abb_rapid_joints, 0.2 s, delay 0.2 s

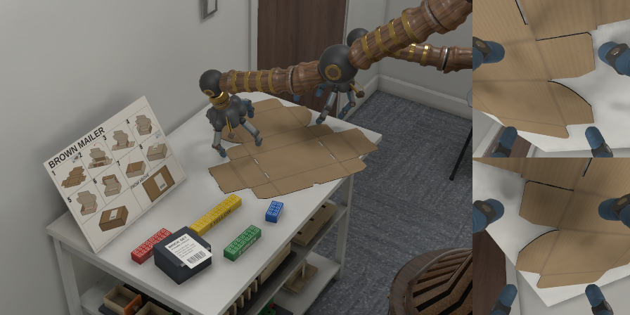R joints -27 17 -4 79 6 -72 -13, 673 125 84, 30 27 -92, 67 63 40, 150, tips 0 -85 179, 85 0 179, 0 85 179, -85 0 179. L joints 25 44 -2 31 26 -81 -108, 768 428 63, 8 -42 -91, -18 89 -42, 149, tips 0 85 179, 84 0 179, 0 -84 179, -84 0 179. Torso joints 549. Base. Camera -700 1735 1445, 60 -53 -60, -67 -74 -1
T_ROB_R: MoveAbsJ [-26.5,16.5,-4.3,78.9,5.9,-72.0,-13.0], vmax, fine, tool0;
T_ROB_R: g_MoveTo 150.1;
T_ROB_R: Set_thumb [0.0,-84.9,178.6];
T_ROB_R: Set_index [84.8,0.0,178.9];
T_ROB_R: Set_middle [0.0,84.8,178.9];
T_ROB_R: Set_ring [-84.8,0.0,178.9];
T_ROB_L: MoveAbsJ [25.3,43.6,-2.4,31.3,26.5,-81.4,-107.7], vmax, fine, tool0;
T_ROB_L: g_MoveTo 149.3;
T_ROB_L: Set_thumb [0.0,84.6,178.7];
T_ROB_L: Set_index [84.4,0.0,179.1];
T_ROB_L: Set_middle [0.0,-84.4,179.1];
T_ROB_L: Set_ring [-84.4,0.0,179.1];
Set_torso [548.7];
Set_base [0.0,0.0,0.0];

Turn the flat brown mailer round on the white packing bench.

T_ROB_R: MoveAbsJ [-28.1,17.6,-4.8,73.1,5.5,-66.1,-9.7], vmax, fine, tool0;
T_ROB_R: g_MoveTo 149.8;
T_ROB_R: Set_thumb [0.0,-85.2,178.7];
T_ROB_R: Set_index [84.4,0.0,178.6];
T_ROB_R: Set_middle [0.0,84.4,178.6];
T_ROB_R: Set_ring [-84.4,0.0,178.6];
T_ROB_L: MoveAbsJ [25.2,44.8,-2.3,27.6,26.6,-79.2,-108.8], vmax, fine, tool0;
T_ROB_L: g_MoveTo 149.7;
T_ROB_L: Set_thumb [0.0,85.3,179.4];
T_ROB_L: Set_index [84.6,0.0,178.7];
T_ROB_L: Set_middle [0.0,-84.6,178.7];
T_ROB_L: Set_ring [-84.6,0.0,178.7];
